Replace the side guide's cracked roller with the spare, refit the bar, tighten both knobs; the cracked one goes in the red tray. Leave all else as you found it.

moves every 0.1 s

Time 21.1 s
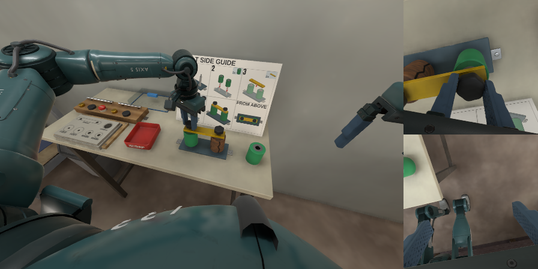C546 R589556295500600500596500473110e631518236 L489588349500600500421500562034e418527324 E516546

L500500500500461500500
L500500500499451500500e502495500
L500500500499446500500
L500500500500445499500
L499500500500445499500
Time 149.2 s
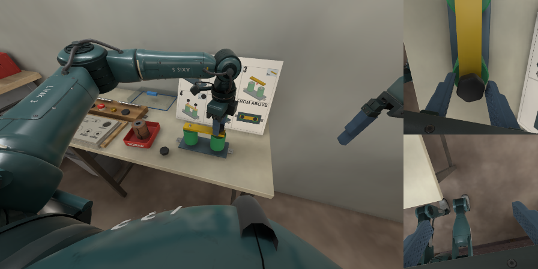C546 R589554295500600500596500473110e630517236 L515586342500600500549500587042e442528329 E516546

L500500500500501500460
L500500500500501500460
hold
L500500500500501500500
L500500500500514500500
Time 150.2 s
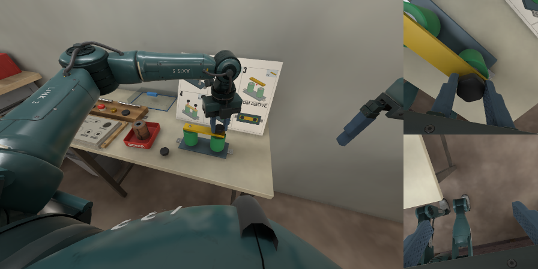C546 R589555295500600500596500473110e630517236 L515587342500600500599500512034e441529329 E516546

L500500499501555500500
L500500499501556500500
L499500499500556500500
L499500499500555501500
L499500499501555501500
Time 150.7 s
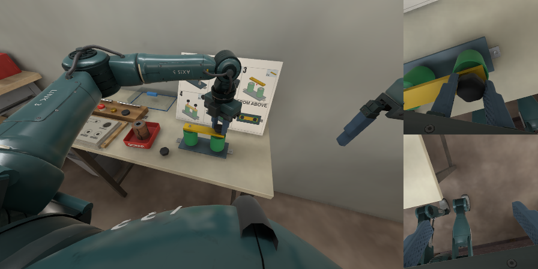C546 R589555295500600500596500473110e630517236 L515587342500600500561499420034e442531330 E516546

L499500500501556500500
L499500500501556500500
L499500500501555501500
L499500500501555501500
L499500500501556500500
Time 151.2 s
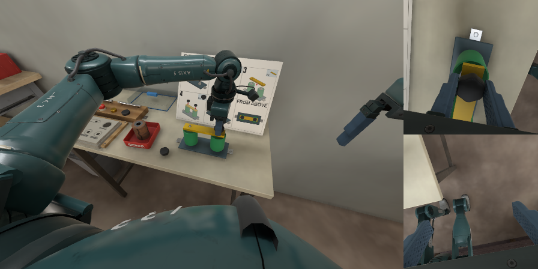C546 R589555295500600500596500473110e630517236 L515587342500600499462499408034e442532330 E516546

L499500501502556500500
L499500501502555500500
L499500501501555499500e499499500
L499500501501555499500
L499500501501556499500
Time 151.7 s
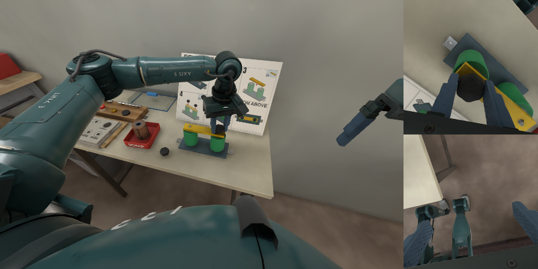C546 R589555295500600500596500473110e630517236 L515587342499600499401499487034e442533330 E516546

L499500501501556499500
L500500501501555499500
L500500501501555499500
L500500501500552499500
L500500501500545499500
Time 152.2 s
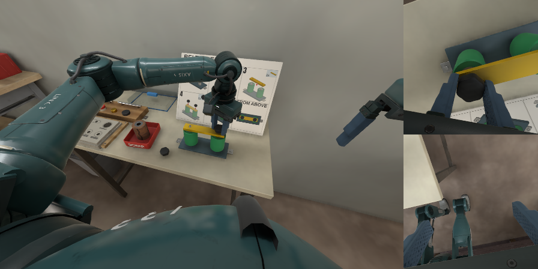C546 R589555295500600500596500473110e630517236 L515587342499600500435499576034e442534330 E516546

L500500501500529499500
hold
L500500501500502499500
hold
L500500501500500500510
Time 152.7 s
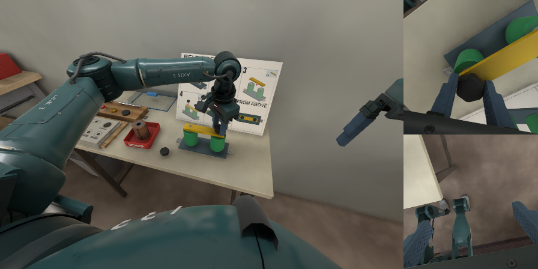C546 R589555295500600500596500473110e630517236 L515587342500600500450500587034e442534330 E516546

L500500501500500500508
hold
hold
L501500499499498500500
L501500499499489500500
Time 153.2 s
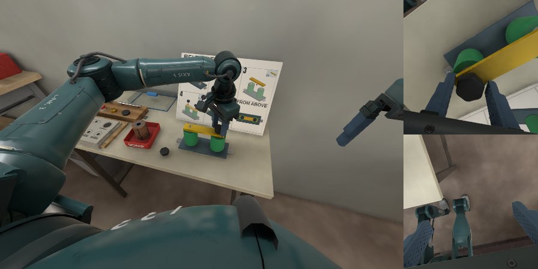C546 R589555295500600500596500473110e630517236 L515587342500600500448500585042e442534330 E516546

L500500500500477500500
L500500500500463500500e500497500
L500500500500451500500
L500499500500446500500
L500500500500445500500
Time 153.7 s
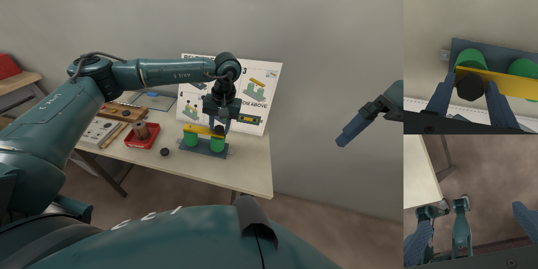C546 R589555295500600500596500473110e630517236 L515588342500600500402500520042e442534330 E516546

L500500500500444499500
L500500500500444499500e500497500
L500500500499444500500
L500500500499445500500
L500500500500445500500
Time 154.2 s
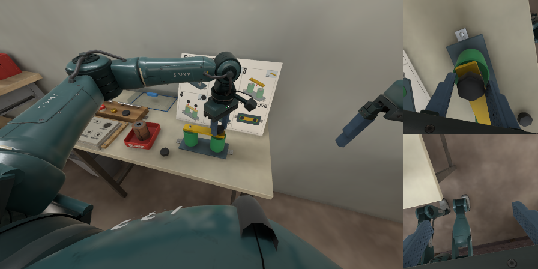C546 R589555295500600500596500473110e630517236 L515588342500600500433500426042e442533330 E516546

L500500500500445500500
L500500499500445500500
L500500500499445500500e498496499
L500500500500444500500
L500499500500444500500
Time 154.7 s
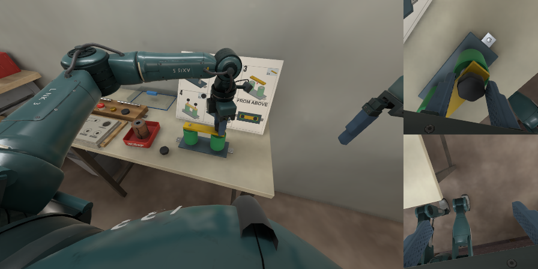C546 R589553295500600500596500473110e630517236 L515586342500600500531500405042e442530330 E516546

R500499500 L500499500500445500500
L500500500500445500500
L500500500500445500500
L500500500500445499500
L500500500500444499500
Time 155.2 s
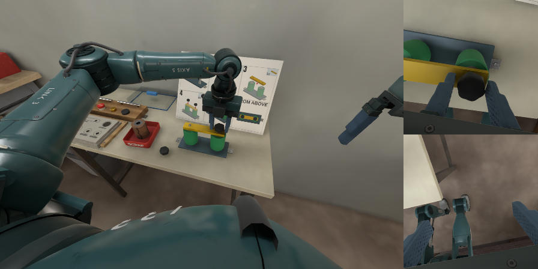C546 R589554295500600500596500473110e630517236 L515586342500600500598500478042e442529330 E516546

L500500500499444500500
L500500500499445500500
L500500500500445500500
L500500500500445500500e501494500
L500500500499445500500
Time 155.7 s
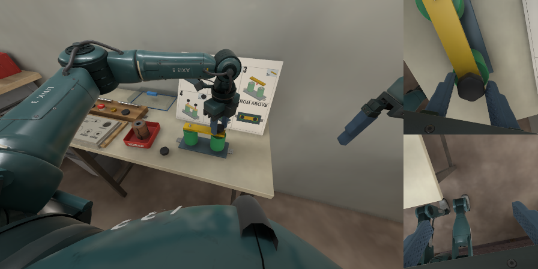C546 R589554295500600500596500473110e630517236 L515587342500600500568500573042e442529329 E516546

L500500500499452500500
L500500500499463500500
L500499500500479500500
L500500500500492500500
hold
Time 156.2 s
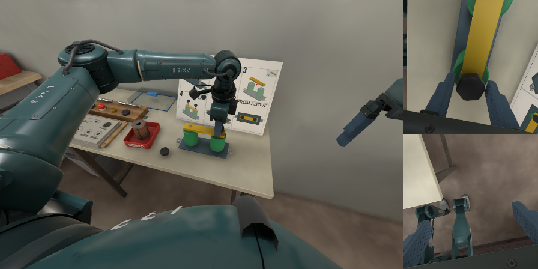C546 R589555295500600500596500473110e630517236 L515587342500600500528500596042e442528329 E516546

L500500500500500500460
L500500500500500500460
L500500500500501500460
hold
hold
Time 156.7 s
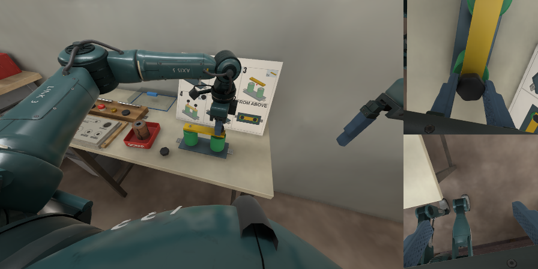C546 R589555295500600500596500473110e630517236 L515587342500600500528500596034e442528329 E516546

L500500500500511500500
L500500500500525500500
L500500500501539500500
L500500500501549500500
L500500500501554500500
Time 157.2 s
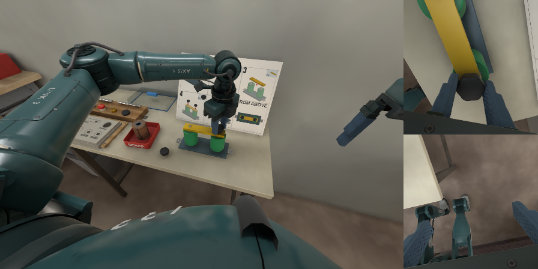C546 R589555295500600500596500473110e630517236 L515587342500600499580500560034e442529329 E516546

L500500500501555500500
L500500500501555500500
L500500500501555500500
L500500500500556500500
L500500500500556500500
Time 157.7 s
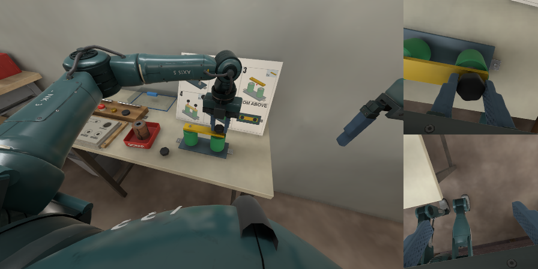C546 R589555295500600500596500473110e630517236 L515587342500600500592500461034e442531330 E516546

L499500500500555500500e500500500
L499500500500555500500
L499500500500556500500
L499500500501556500500
L499500500501555500500
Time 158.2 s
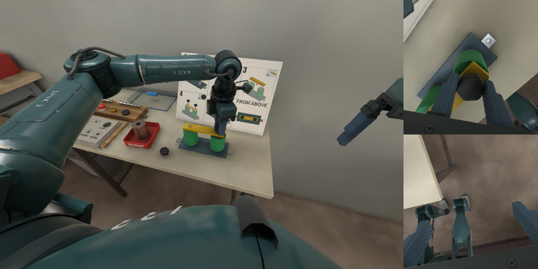C546 R589554295500600500596500473110e630517236 L515587342500600500512500401034e442532330 E516546

L499500500501555500500
L499500500501556500500
L499500500501556500500
L499500500501555500500e500499500
L499500501501555500500
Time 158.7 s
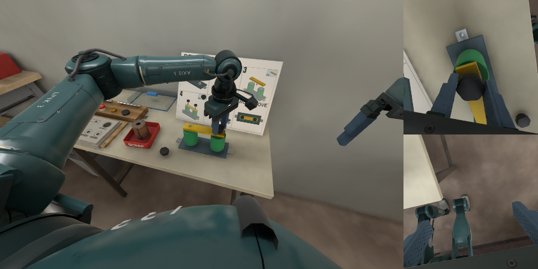C546 R589555295500600500596500473110e630517236 L515587342500600499421499439034e442533330 E516546

L499500501501556499500
L499500501501556499500
L499500501501556499500
L500500501501556499500
L500500501501549499500
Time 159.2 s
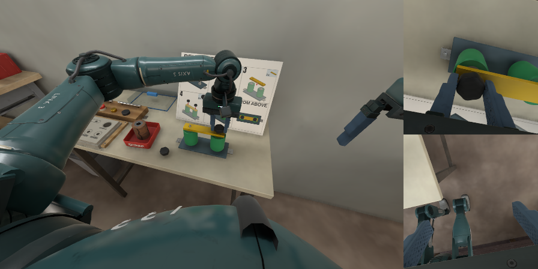C546 R589554295500600500596500473110e630517236 L515587342500600500406500535035e442534330 E516546

L500500500500540500500
L499500500500525501500
L499500499500512501500
hold
hold
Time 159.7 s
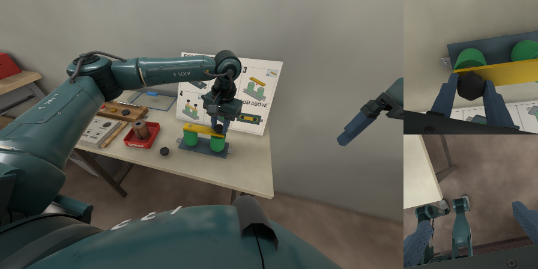C546 R589554295500600500596500473110e630517236 L515587342500600500420500560034e442534330 E516546

L499500500500513500500
L499500500500523500500
L499500500500518500500
hold
hold
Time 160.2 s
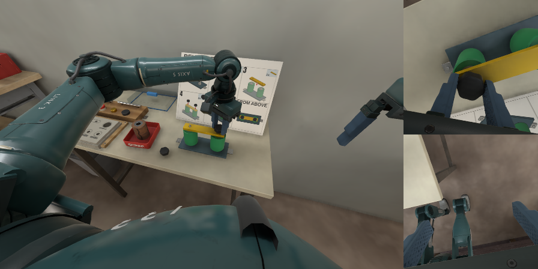C546 R589554295500600500596500473110e630517236 L515587342500600500434501575034e441534330 E516546

L499500500500503500512
hold
hold
hold
L501499500
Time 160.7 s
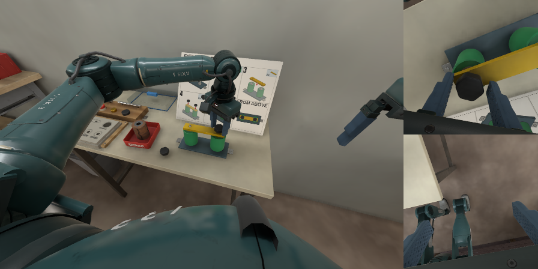C546 R589554295500600500596500473110e630517236 L515587342500600499436501577046e441534330 E516546

L500491500
L497483500e497486499
L484479498500500500503e486487498
L468481496500499500504e471492496
L457487496500495500500e458494492
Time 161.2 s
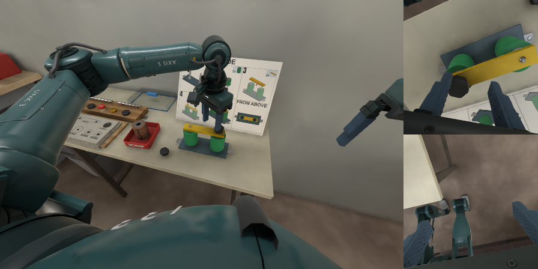C546 R589555295500600500596500473110e630517236 L508579341500600500436500577050e434530329 E516546

L452493495500490500503e455499489
L450498494500486501500e452501485
L450501494500482501500
L451506494499481500500
L452511495499481500504
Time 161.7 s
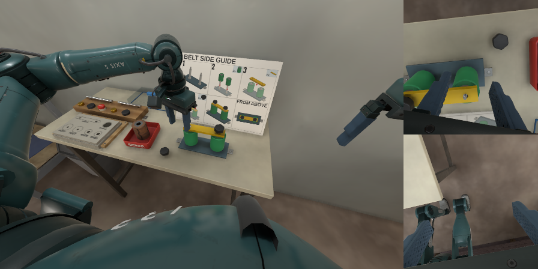C546 R589555295500600500596500473110e630517236 L479578338501600500415501553057e409530320 E516546

L456521496500481500500
L463530496500481501500
L473538497499481501500
L483541498499482500500
L491534499500482500500
